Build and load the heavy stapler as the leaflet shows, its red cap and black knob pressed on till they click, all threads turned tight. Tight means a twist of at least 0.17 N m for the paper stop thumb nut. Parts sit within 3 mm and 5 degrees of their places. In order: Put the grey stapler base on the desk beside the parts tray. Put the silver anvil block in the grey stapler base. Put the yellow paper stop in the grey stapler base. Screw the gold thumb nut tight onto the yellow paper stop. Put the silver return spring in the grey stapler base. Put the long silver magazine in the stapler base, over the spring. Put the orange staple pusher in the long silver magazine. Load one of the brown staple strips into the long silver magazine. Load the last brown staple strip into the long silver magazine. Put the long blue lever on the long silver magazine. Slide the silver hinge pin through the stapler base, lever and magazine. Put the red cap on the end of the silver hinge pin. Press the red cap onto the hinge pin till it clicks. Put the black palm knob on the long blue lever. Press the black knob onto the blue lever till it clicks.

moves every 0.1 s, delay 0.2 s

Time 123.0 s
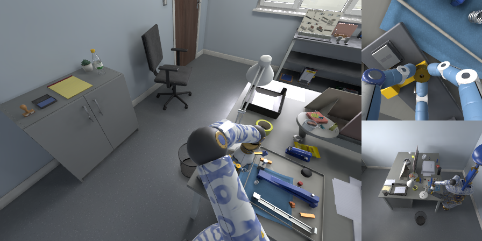C545 R571683351499600500450499413019t500482645i516509646m486508645e515579307 E531546

Rt500498499i502501499m498501499
R500499500t500498499i502502499
Rm498501500
Rt500499500i502501500m497501500
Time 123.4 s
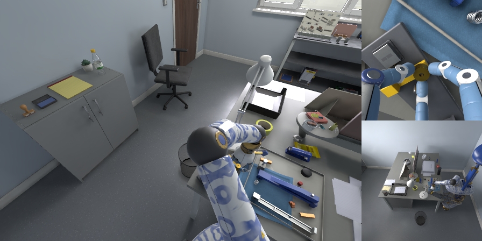C545 R571682351499600500450499413023t500480646i518510646m485510645e515579307 E531546

R500500500500487500500t500498501m497502501
R500498500500465500500i502501501m496502501e506492498
R501496499500450500500t500498501
R501496499500445500500m498501501
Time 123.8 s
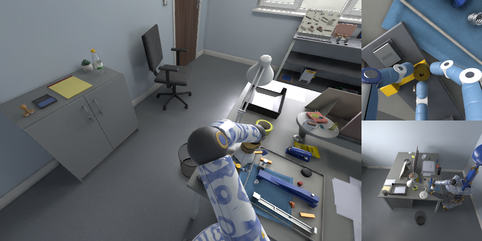C545 R571682351500600500457500410028t500478645i520511646m482511645e516578307 E531546

R500496500499444500500
R500496500499444500500e513487496
R500497500500444501500e514487496
R500499499500444501500
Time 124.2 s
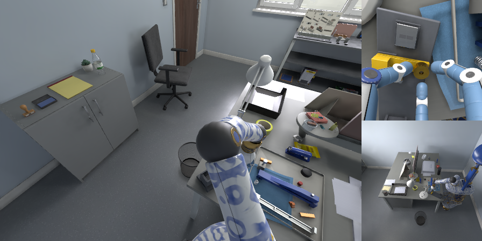C545 R571680351500600500534500406032t500476646i521512647m479513646e521572305 E531546

R501499500500444500500
R501499500500444500500t500499500
R500500500499444501500
R500500500499445501500e516492497
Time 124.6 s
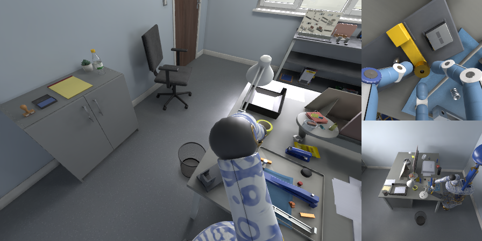C545 R571679351500600500593500463032t500476646i521512647m479513646e528566303 E531546

R500500500500444500500
R500500499500444500500
R500500499499444501500
R500500500499445501500
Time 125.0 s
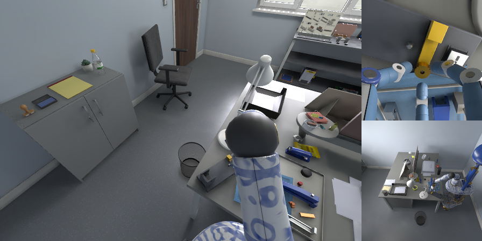C545 R571679351500600500589500545033t500475646i521512647m479513646e536562302 E531546

R500500500500445501500e516495496
R500500500500444501500
R500500500499444500500
R500500500500445500500
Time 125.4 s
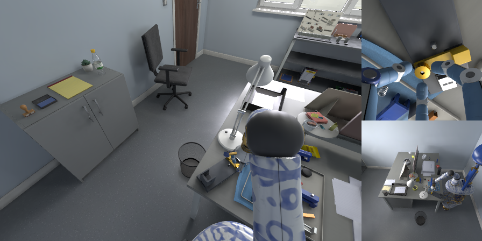C545 R571679351500600500526500596033t500475646i521512647m479513646e544559300 E531546

R500500500500444501500
R500499499499444501500
R500500500499444500500e514498497
R500500500500445500500
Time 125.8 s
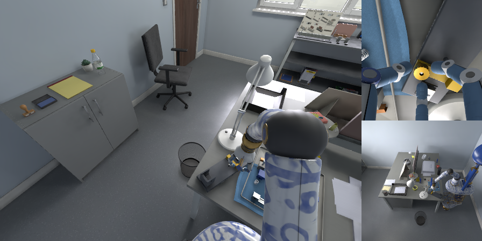C545 R571679351500600500445500584033t500475646i521512647m479513646e552557299 E531546

R500500500500445501500
R500500499499444501500
R500500500499444501500
R500500500500445501500e515501497
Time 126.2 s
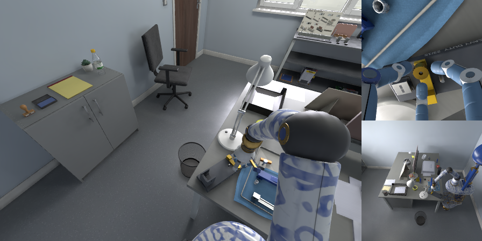C545 R571679351500600500401500515033t500475646i521512647m479513646e559556297 E531546

R500500500500444501500
R499500500500444500500
R500500500500457500500
R500500499500480501500
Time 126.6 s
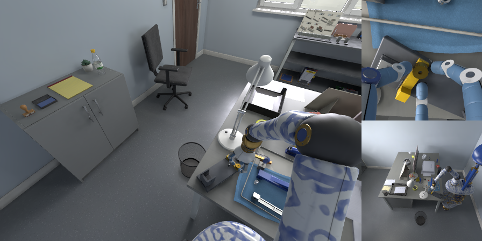C545 R571679351500600500431500428033t500475646i521512647m479513646e568557296 E531546

R500500499500495500500
R500500500
hold
R500502501
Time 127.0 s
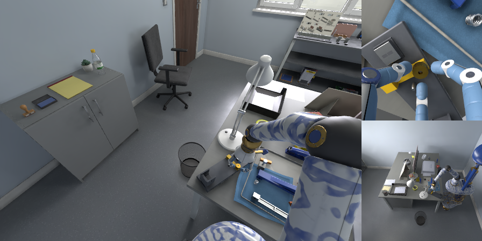C545 R571679351500600500454500411033t500475646i521512647m479513646e570557295 E531546

R500507502
R500508502t500505500i495497500m504497500
Rt500510500i491495500m509494500
Rt500502500i496498499m503498499
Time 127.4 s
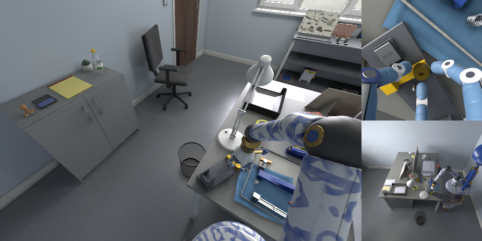C545 R571681351500600500454500411033t500475646i521512647m479513646e570558296 E531546

Rt500506497i491495495m509495495
Rt500509495i485492491m513493492
Rt500506497i490494495m508495496
R500499501500512500500t500506498i489494495m509495496
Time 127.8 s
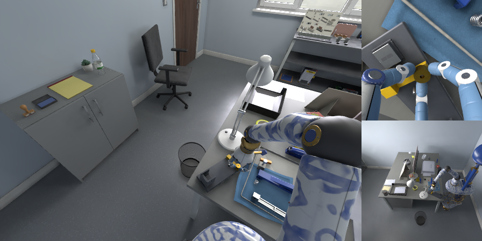C545 R571682352500600500454500411022t500481646i517510646m484509646e570559297 E531546

R500499501500535500500t500506497i488493494m509494495
R500499500501551500500t500507497i487493493m510494495
R500499500501555499500t500509496i485492492m512492494e480498503
R500499500500556499500t500510495i483491490m513492492
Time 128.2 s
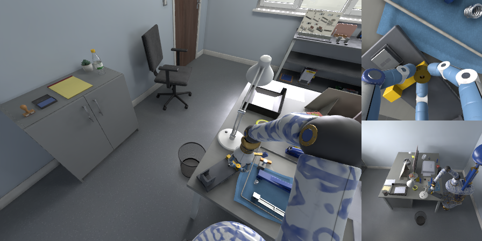C545 R571682352500600500434499425019t500482645i516509646m486509645e568559297 E531546

R500498500500556500500t500511494i483491490m515491491
R500498500500556500500
R500498500500555499500t500511495m514492492e480500505
R500498500500556499500
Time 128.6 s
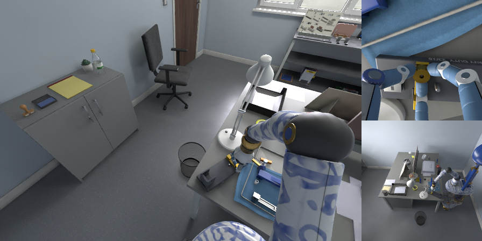C545 R571682352499600500400499509018t500482645i516508646m486508645e559558299 E531546

R500498500500556499500
R500498500501556499500
R500498500501555499500
R500498500500556500500e480504503
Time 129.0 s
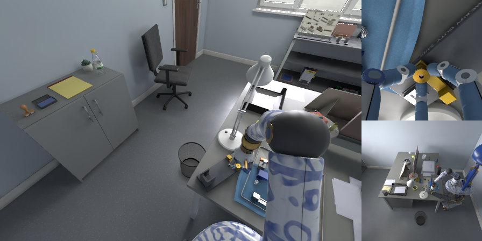C545 R571682352500600499433500574018t500482645i515508645m486508645e553559300 E531546

R499498500500556500500
R499497500501555499500
R499497500501556499500
R499497500500556500500
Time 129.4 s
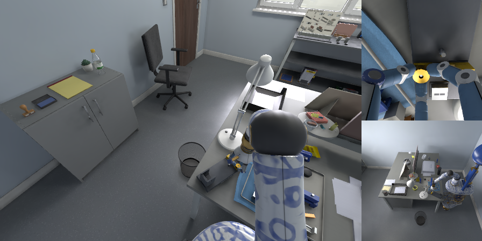C545 R571682352500600499510501599018t500482645i515508645m485507645e545560302 E531546

R499497501500556500500t500512494i485492491m516493491e480507504
R499497501501555499500
R499497500501555499500
R500497499500556500500
